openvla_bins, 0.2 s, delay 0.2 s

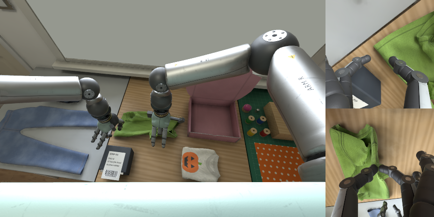R -7 98 697, -1 58 81, -17 80 -57, 0, tips 0 -12 144, 23 77 145, 0 5 143, -23 78 145. L -243 117 742, -1 54 84, 74 -56 37, 36, tips 0 28 145, 23 -103 129, 0 -26 146, -23 -101 130. Base. Head 0 57. Camera 748, 0 -54 -84

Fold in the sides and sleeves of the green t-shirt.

128 128 128 129 127 128 0 128 128 128 128 128 128 128 128 128 128 128 128 128 128 128 128 128 128 72 128 128 128 128 128 128 128 128 128 128 128 128 128 128 128 128 128
